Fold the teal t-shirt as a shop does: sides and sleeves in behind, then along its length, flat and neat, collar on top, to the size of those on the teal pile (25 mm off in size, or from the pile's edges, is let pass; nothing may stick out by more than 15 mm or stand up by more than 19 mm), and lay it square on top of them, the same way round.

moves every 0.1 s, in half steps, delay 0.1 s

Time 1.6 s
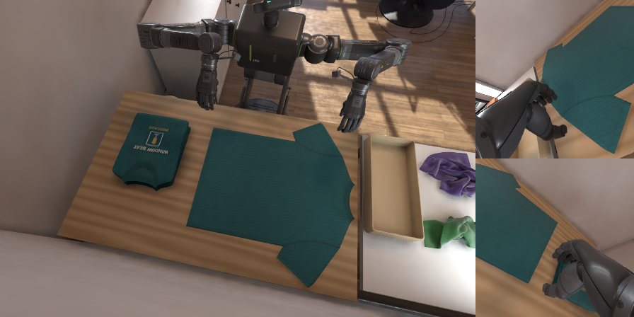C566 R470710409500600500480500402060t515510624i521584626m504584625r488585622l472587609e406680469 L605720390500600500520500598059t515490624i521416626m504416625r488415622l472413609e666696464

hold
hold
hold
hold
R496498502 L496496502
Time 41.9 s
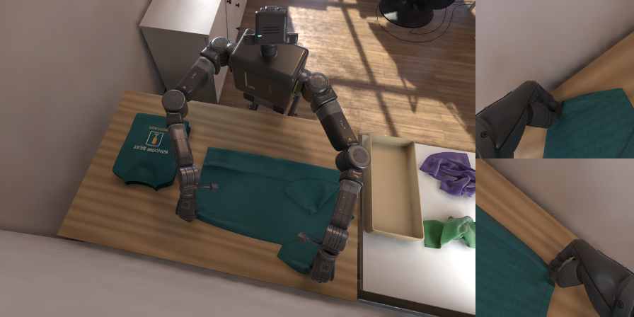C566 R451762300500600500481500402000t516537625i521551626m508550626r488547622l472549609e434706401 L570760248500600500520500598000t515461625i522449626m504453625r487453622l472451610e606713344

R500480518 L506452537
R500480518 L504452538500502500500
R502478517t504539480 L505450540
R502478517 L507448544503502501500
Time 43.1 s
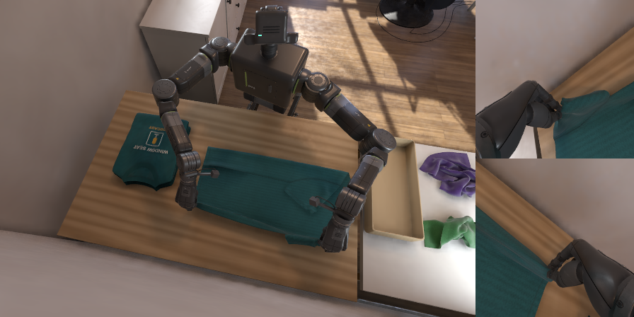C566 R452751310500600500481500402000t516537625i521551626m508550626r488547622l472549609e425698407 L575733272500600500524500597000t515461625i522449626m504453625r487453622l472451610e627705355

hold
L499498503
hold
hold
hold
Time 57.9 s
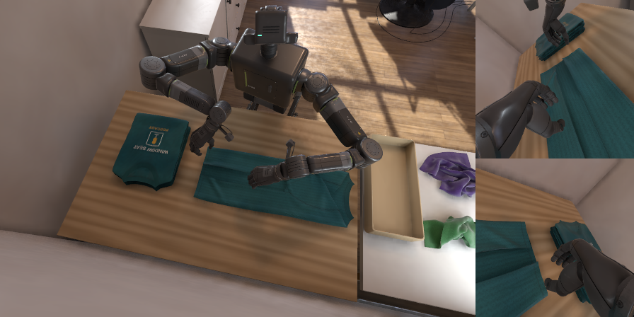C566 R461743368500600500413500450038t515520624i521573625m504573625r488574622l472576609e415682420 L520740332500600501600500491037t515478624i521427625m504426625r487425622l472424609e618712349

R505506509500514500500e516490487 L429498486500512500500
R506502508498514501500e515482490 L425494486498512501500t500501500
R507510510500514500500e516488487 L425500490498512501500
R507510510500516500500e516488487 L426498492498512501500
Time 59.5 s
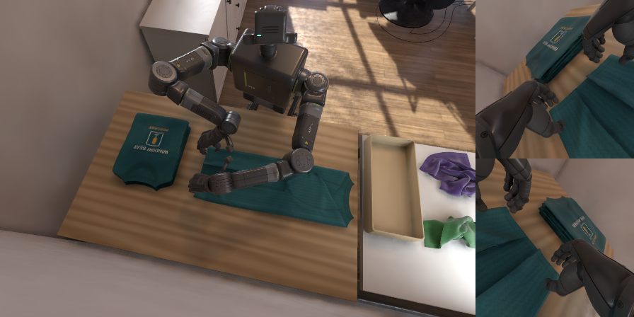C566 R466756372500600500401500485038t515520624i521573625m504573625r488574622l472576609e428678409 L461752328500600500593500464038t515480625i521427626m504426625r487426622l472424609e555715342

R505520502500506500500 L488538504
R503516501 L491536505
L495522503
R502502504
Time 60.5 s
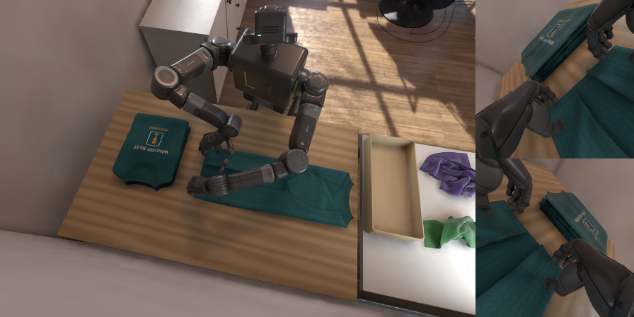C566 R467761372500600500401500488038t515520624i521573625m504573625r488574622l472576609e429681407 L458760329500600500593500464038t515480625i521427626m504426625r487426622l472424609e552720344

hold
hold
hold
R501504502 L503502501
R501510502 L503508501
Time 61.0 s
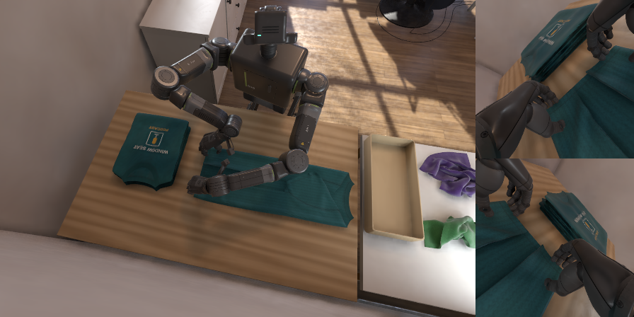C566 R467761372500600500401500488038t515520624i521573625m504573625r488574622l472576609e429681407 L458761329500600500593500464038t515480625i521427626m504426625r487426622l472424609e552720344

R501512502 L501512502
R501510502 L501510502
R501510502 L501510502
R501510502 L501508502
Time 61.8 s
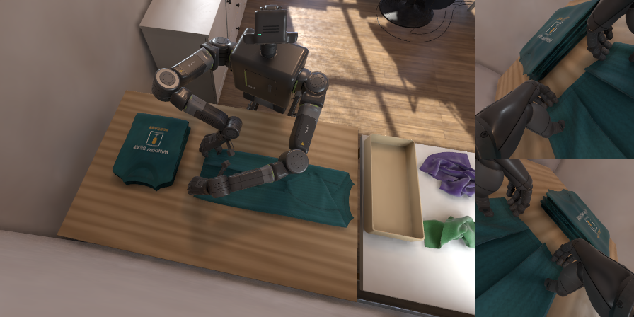C566 R467764372499600500401499488038t515520624i521573625m504573625r488574622l472576609e429683406 L458764329499600500593501464038t515480625i521427626m504427625r487426622l472424609e552722344

Rt500503500i500498500m500498501r500497500l500498500 Lt500497500i500503500m499502501r500503500l500503500
Rt500505500i500495500m500496501r500495500l500496500 L503506501t500494500i500506500m500505500r500506500l500505500
R503506501r500495500l500496500 L504506500m500505500
Rt500505500i500495500m500495500r500494500l500495500 Lt500495500i500506500m500505500r500506500l500505500
R504506503t500505500i500495500m500495500r500494500l500495500 Lt500495500i500506500m500505500r500506500l500505500
R504506503t501505500i500495500m500495500r500494500l500495500 L507506501t500495500i500506500m500505500r500506500l500505500
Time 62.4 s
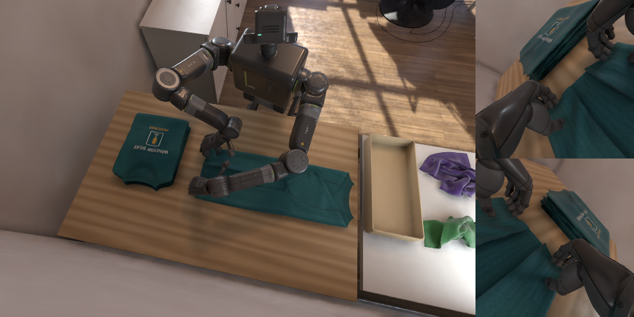C566 R467764372499600500401499488031t514523625i521570625m504569625r488568622l472571609e429683406 L458764329499600500593501464029t515475625i521432626m504432625r487432622l472429609e552722344

R505506502t501506500i500495500m500496500r500494500l500494500 Lt500494500i500507500m500505500r500506500l500506500
Rt501507500i500495500m500496501r500494500l500494500 Lt500494500i500507500m500505500r500506500l500506500
R504506503t501507500i500494500m500496501r500494500l500494500 L504506500t501494499i500507499m500505500r500506500l501506500
R504508503t501507499i500494499m500496500r500494500l500494500 L506506499t501493499i500508499m500505500r500506500l501506500
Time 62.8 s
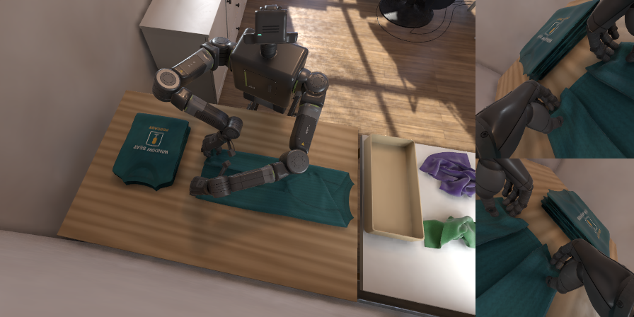C566 R467764372499600500401499488022t514527625i521564626m504563625r488559622l472563609e430683406 L459763329499600500593501464017t515470625i521439626m504439625r487441622l472437609e553722344

R504508503t500508499i500494500m500495500r500494500l500494500 L507506501t500493499i500508499m500505500r500506500l500506500
R504508503t500503499i500494500m500495500r500494499l501494500 L507506501t500495500m500505500r500506500l500505500
Ri500495500m500495500r500494499l501494500 Lt500495500i500507499m500505500r500506499l500506500
R504508503i500493500m500495500r500494499l500494500 Lt500495500i500507499m500505500r500506499l500506500
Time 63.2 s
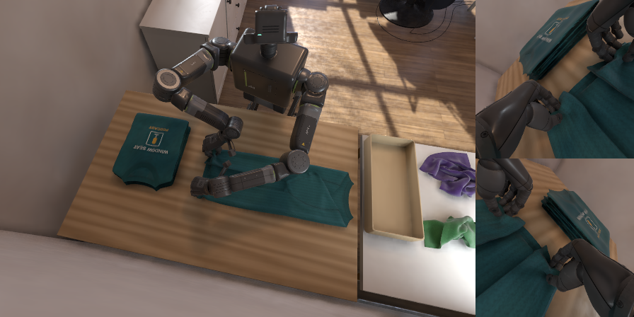C566 R468764372499600500401499488014t515530625i521559626m504558625r488553622l472556610e430683406 L459763329499600500593501464006t515465625i521445626m504444625r487447622l472444609e553722344

Ri500493500m500495500r500495500l500494500 Lt500493500m500506500l500506500
Ri500492499m500495500 Lt500492499i500502499m500506499
Ri500491498m500494500 Lt500496498m500506499
Rt501511498i500492498m500497499 Lt502482494i499510497m500504498
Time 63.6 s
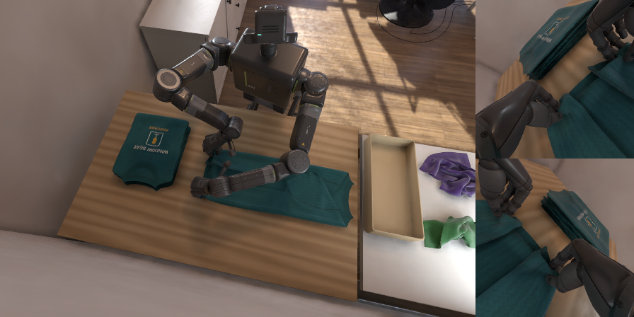C566 R468764372499600500401499488010t515529625i521553626m504554626r487548622l472549610e430683406 L459763329499600500593500464000t515463626i521448626m504449626r487453621l472451610e553722344

Rt502525492i499487495m501494497 Lt503469487i498518493m501507496
Rt504537484i498482491m501492495 Lt505459479i498523489m501509494
Rt504538482i497480490m501491495
Ri497479489 Lm501511494
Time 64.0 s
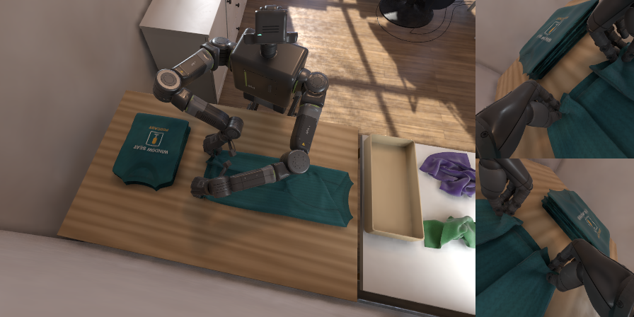C566 R468764372500600500401500488003t516532624i522549625m504551625r487547622l472549610e430684405 L460764329500600500593500464000t514461625i524450626m504450625r487453621l472451610e553722344

R499506503 Li497523489
Rm500491495 Lm503510495
Rt504537483
hold
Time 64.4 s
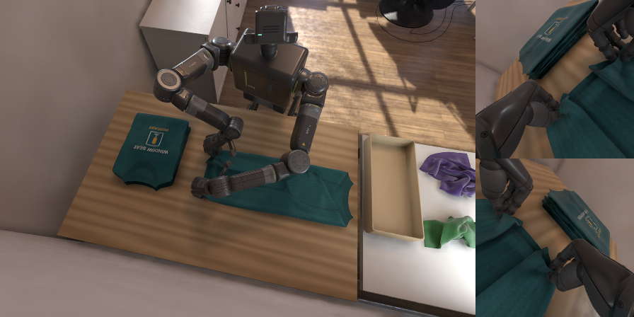C566 R468764372500600500401500488002t516533624i521550625m505551625r487547622l472549610e430684405 L460764329500600500593500464000t513460625i521449626m502450625r487453621l472451610e553722344

R499504503 L501504502
R499498503t504537482i497477488m501490495 L501496502e501492497
R497488504 L500486500
R497476504 L500474500
R499466503 L500464504
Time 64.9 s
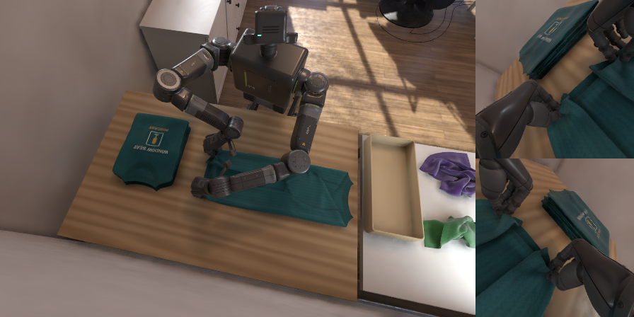C566 R468763372500600500401500488002t516534624i522550626m507551625r487547622l472549610e430683406 L460763329500600500593500464000t513460625i521449626m502450625r487453621l472451610e553720343

R502460504i496477489e507458510 L500458504
R502458504e511448512 L499458503e494486501
R501458502e507458512 L499458503e494480497
R499460503m498489495e502472512 L499462503
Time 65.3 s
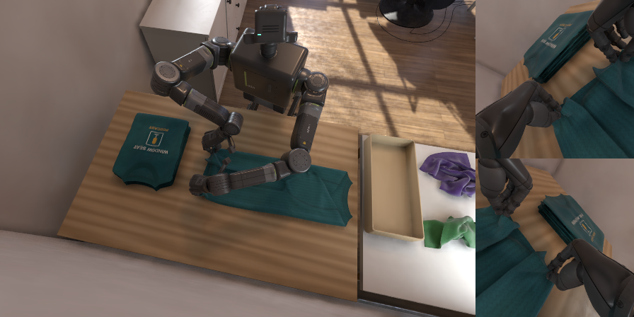C566 R468755372500600500401500488001t517534624i522550626m507551625r487547622l472549610e431675408 L460754329500600499593500464000t513460625i521449626m502450625r487453621l472451610e553717343

R498460501 L498458501
R501464502 L499464503
R501468502e501478511 L499468503
R501474502t504538482e505478509 L501476502
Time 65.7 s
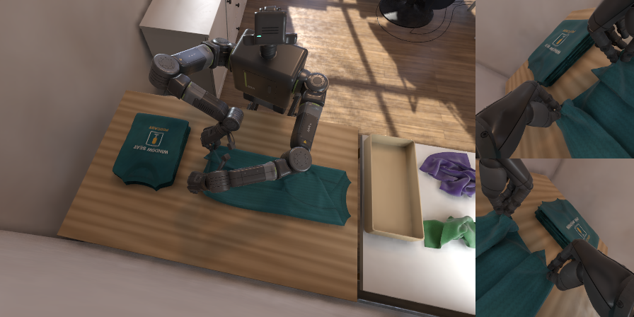C566 R468746372500600500401500488001t516534624i522550625m506551626r487547622l472549610e431668411 L459746329500600500593500464000t513460625i521449626m502450625r487453621l472451610e552712342

R501486502m499489494e503486505 L501486502
Re503496501 L501494502
hold
L501498502
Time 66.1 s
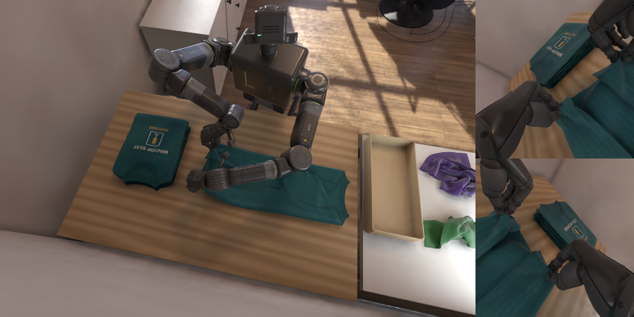C566 R468744372500600500401500488001t517534625i522550626m508551626r487547622l472549610e432666412 L459744329500600500593500464000t513460625i521449626m502450625r487453621l472451610e552711342

hold
hold
hold
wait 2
R498506501 L499508503
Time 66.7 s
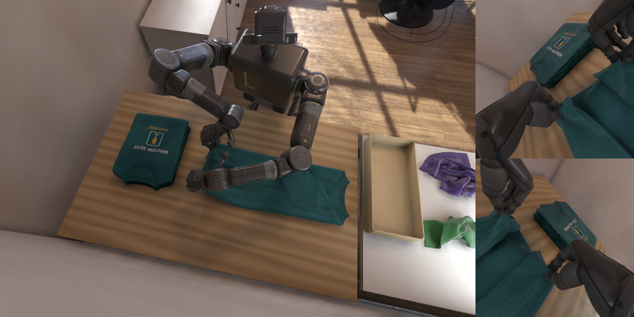C566 R468744372500600500401500488001t517534625i522550626m508551626r487547622l472549610e432666412 L459744329500600500593500464000t513460625i521449626m502450625r487453621l472451610e552711342

R496516502 L496516502
R495524503 L495524503
R493526504 L495526503
R493530504 L493532504
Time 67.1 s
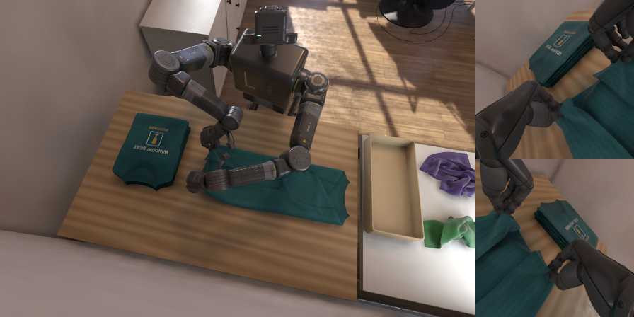C566 R467748372500600500401500488001t517534625i522550626m508551626r487547622l472549610e431669411 L458748329500600500593500464000t513460625i521449626m502450625r487453621l472451610e551713342

R493534504 L493532504
R493534504 L494534506
R495532503 L495534503
R495532503 L495532503
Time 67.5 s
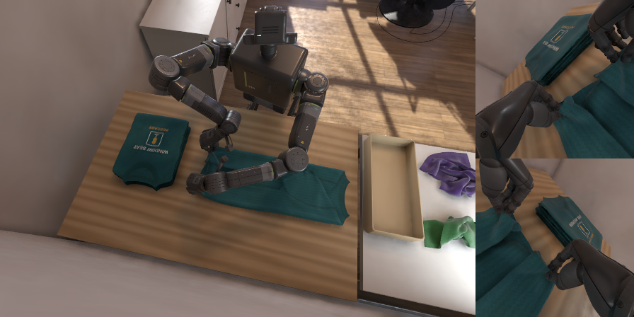C566 R466755372500600500401500488001t517534625i522550626m508551626r487547622l472549610e431672410 L457754329500600500593500464000t513460625i521449626m502450625r487453621l472451610e550716343

R495530503 L495530503
R495526503 L496526505
R496518502 L497518504
R499510503 L499510503
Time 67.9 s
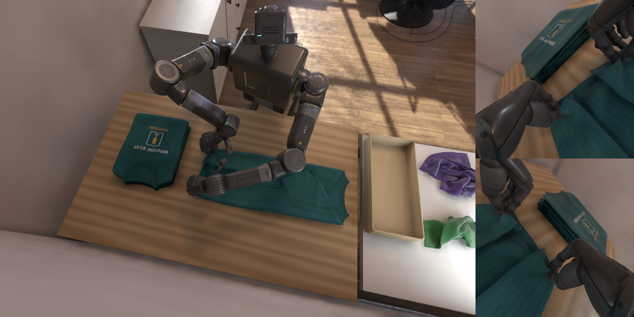C566 R464761373500600500401500488001t517534625i522550626m508551626r487547622l472549610e430676408 L455761330500600500593500464000t513460625i521449626m502450625r487453621l472451610e549720344

hold
R501500502
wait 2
L501496502t507462480i497522489
L501494502t505476489i499509496m502501498r499491502l498493501
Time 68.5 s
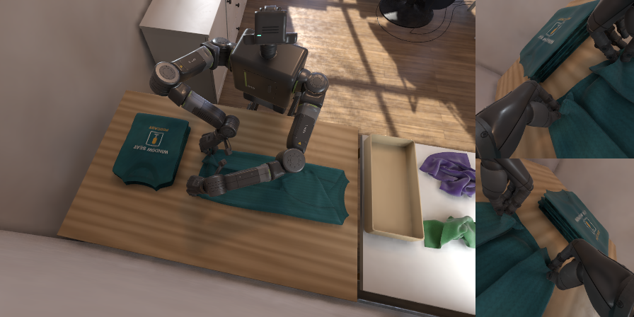C566 R464763373500600500401500488001t517534625i522550626m508551626r487547622l472549610e430677408 L455763330500600500593500464000t513460625i521449626m502450625r487453621l472451610e549721345

Lt503505499i500488501m502482502r498479502l497480502
L501494502t502527500i500471500m501472501r500467500l500467500
L501494502t502533501i499470499m501471500r500476500
L500492500t500526500i499480499m501483499r502488499e497490499
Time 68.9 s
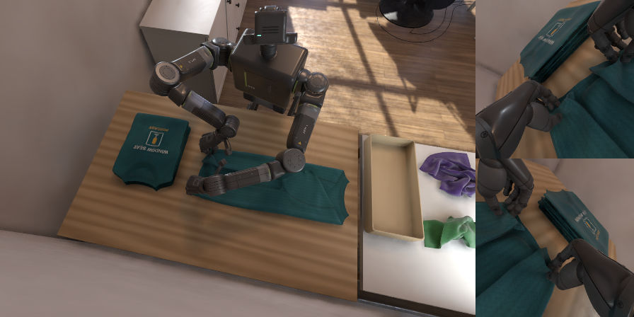C566 R464763373500600500401500488001t517534625i522550626m508551626r487547622l472549610e430677408 L455762330500600500593500464028t515473625i522431627m503429626r486427623l470426611e549720345

L501492502t500510499i499492499r501494499l502494499
L503492501t500501500i500499500l501497499
L503492501
L501492502
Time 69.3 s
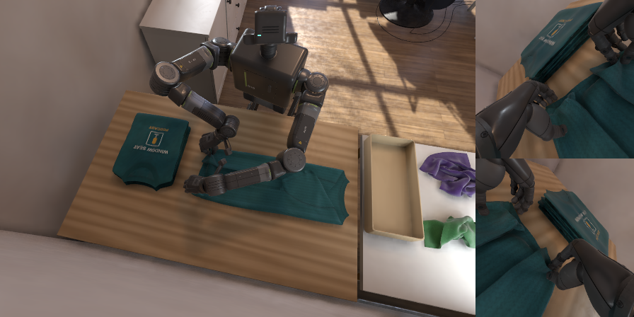C566 R464763373500600500401500488001t517534625i522550626m508551626r487547622l472549610e430677408 L455761330500600500593500464057t515489624i521418626m504418626r487418622l473416609e549719344

L501492502
L501492502
L503492501
L503492501
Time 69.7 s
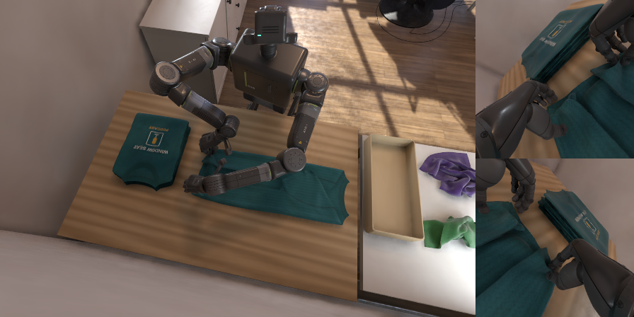C566 R464763373500600500401500488001t517534625i522550626m508551626r487547622l472549610e430677408 L455760330500600500593500464056t515488625i521418626m504418626r487417622l473415609e549718344

L503492501
hold
L501494502
hold
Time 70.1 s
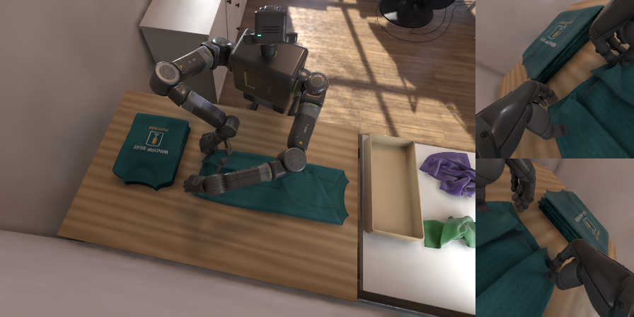C566 R464763373500600500401500488001t517534625i522550626m508551626r487547622l472549610e430677408 L456759330500600500593500464056t515488625i521418626m504418626r487417622l473415609e549718344

L501496502
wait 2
L501504502
L503508501
L503514501
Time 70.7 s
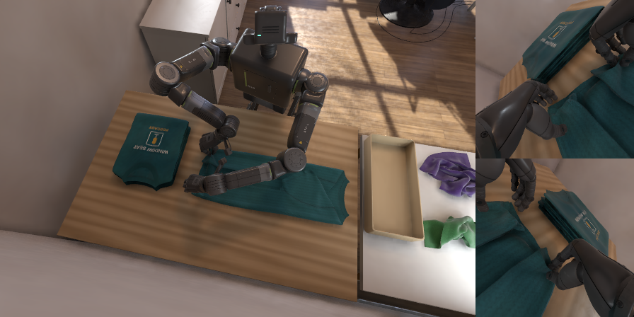C566 R464763373500600500401500488001t517534625i522550626m508551626r487547622l472549610e430677408 L456759330500600500593500464056t515488625i521418626m504418626r487417622l473415609e549718344

L503516501
L501516502
L503516501
L504514503
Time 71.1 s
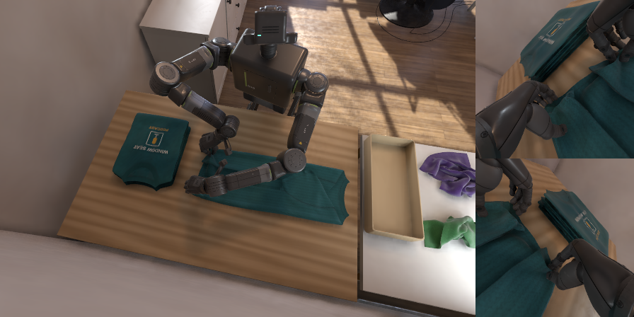C566 R464763373500600500401500488001t517534625i522550626m508551626r487547622l472549610e430677408 L456762329500600500593500464056t515488625i521418626m504418626r487417622l473415609e550720344

L504512503
hold
Rt503538481
Lt500501499
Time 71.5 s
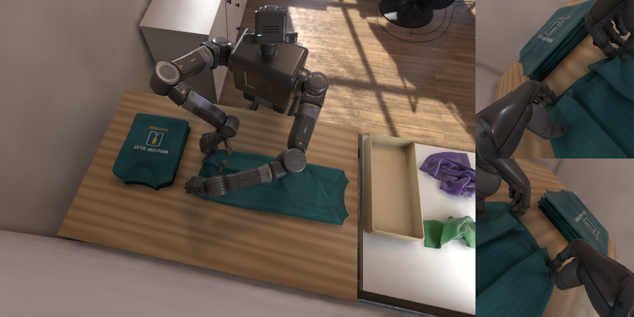C566 R464763373500600500401500488001t517534625i522550626m508551626r487547622l472549610e430677408 L456764330500600499593500464056t515488625i521418626m504418625r487417622l473415609e550721345

hold
Lt500497500i500502500m500503500r500503500l500503500
L504508500t500495500i500505500m500505500r500505500l500506500
L507506501r500505500
L509506500t500495500i500505500m500505500r500505500l500505500
L507508501t500495500i500505500m500505500r500505500l500506500
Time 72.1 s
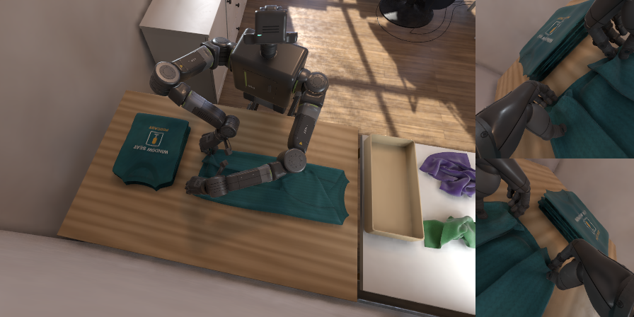C566 R464763373500600500401500488001t517534625i522550626m508551626r487547622l472549610e430677408 L457764329499600500593500464051t515487624i521421626m504421625r487422622l473420609e550721344

L507508501i500506499r500505500
L509506500t500496500i500506499m500504500r500505500l500505500
L509506500t501496500i500505500m500504500r500505500l500505500
L507506501t501496500m500504500r500505500l500505500
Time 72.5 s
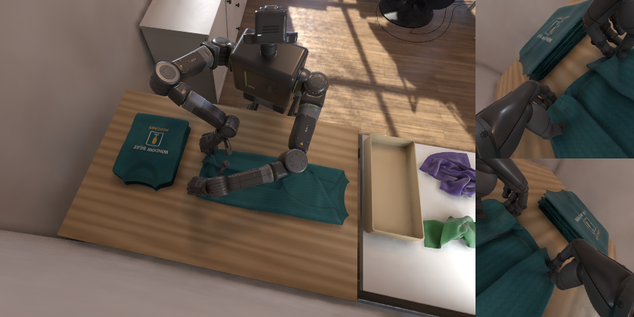C566 R464763373500600500401500488001t517534625i522550626m508551626r487547622l472549610e430677408 L458764329500600499593500464041t514483624i521427625m504426625r487427622l472426609e551721344

L508506502t501496500i500504500m500504500r500505500l500505500
L510506502i500505500m500504501r500505500l500505500
L510506502t501496501i500505500m500504501r500505500l500505500
L507506501t501496500i500505500m500504500r500505500l500505500
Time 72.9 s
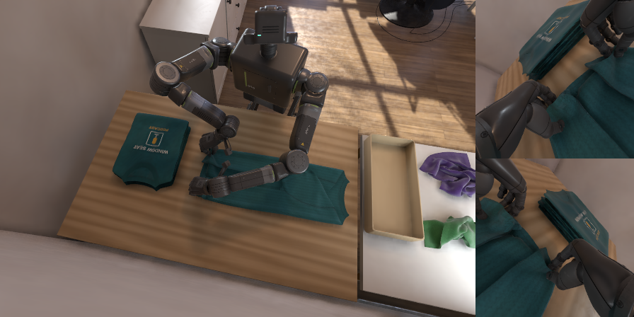C566 R464763373500600500401500488001t517534625i522550626m508551626r487547622l472549610e430677408 L459764329500600499593500464033t514479624i521431625m504431625r487434622l472433609e553721344

L507508501t501496500i500505500m500505500r500505500l500505500
L510508502t501495500i500505500m500505500r500505500l500505500
L510506502i500505500r500505500l500505500
L508506502t501496501i500506500m500504501r500505500l500505500
